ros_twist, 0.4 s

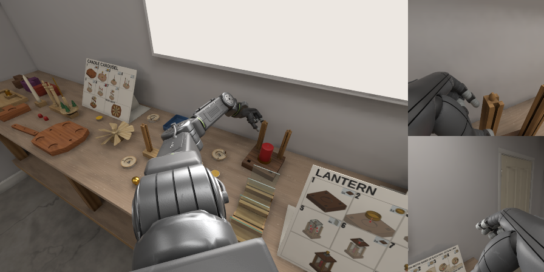R 509 -214 675, 37 69 -62, 92 -19 33, 81, tips 13 -10 103, 18 89 104, 3 89 105, -11 90 102, -24 88 86. L 463 669 154, 47 -52 -71, -76 -65 -3, 22, tips 13 -15 104, 13 -63 106, 5 -36 62, -9 -34 56, -18 -32 50. Base. Head 77 40. Camera 73 84 651, 18 75 -64, 97 -23 0

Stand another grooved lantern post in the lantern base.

right_twist: {linear: {x: -0.001, y: 0.001, z: 0.001}, angular: {x: 0.00, y: 0.00, z: 0.00}}
right_gripper: {position: 0.081}
right_thumb: {thumb_x: 0.000, thumb_y: 0.000, thumb_z: 0.000}
right_index: {index_x: 0.000, index_y: 0.000, index_z: 0.000}
right_middle: {middle_x: 0.000, middle_y: 0.000, middle_z: 0.000}
right_ring: {ring_x: 0.000, ring_y: 0.000, ring_z: 0.000}
right_little: {little_x: 0.000, little_y: 0.000, little_z: 0.000}
left_twist: {linear: {x: -0.088, y: -0.062, z: 0.100}, angular: {x: 0.00, y: 0.00, z: 0.00}}
left_gripper: {position: 0.022}
left_thumb: {thumb_x: 0.000, thumb_y: 0.000, thumb_z: 0.000}
left_index: {index_x: 0.000, index_y: 0.000, index_z: 0.000}
left_middle: {middle_x: 0.000, middle_y: 0.000, middle_z: 0.000}
left_ring: {ring_x: 0.000, ring_y: 0.000, ring_z: 0.000}
left_little: {little_x: 0.000, little_y: 0.000, little_z: 0.000}
cmd_vel: {linear: {x: 0.000, y: 0.000}, angular: {z: 0.000}}
head: {pan: 0.00, tilt: 0.00}
